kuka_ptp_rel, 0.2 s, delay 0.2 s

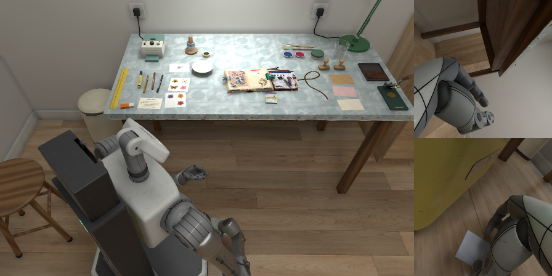R joints 12 25 -56 64 -98 40 89, 345 -64 8, 0 3 -100, -8 100 3, 30, tips 15 19 122, 16 83 123, 7 47 80, -11 43 71. L joints -17 30 -37 140 120 4 2, 358 4 503, 18 -89 42, -98 -15 10, 2, tips 16 -37 134, 17 -64 136, 7 -47 80, -11 -44 71. Torso joints 246. Camera -190 -584 1666, 46 48 -75, 71 -70 0

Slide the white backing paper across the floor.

R: PTP_REL {A1 -0.15, A2 -0.19, A3 0.19, A4 -0.74, A5 0.51, A6 -0.03, A7 -1.04}
R: GRIP(29.7)
L: GRIP(2.5)
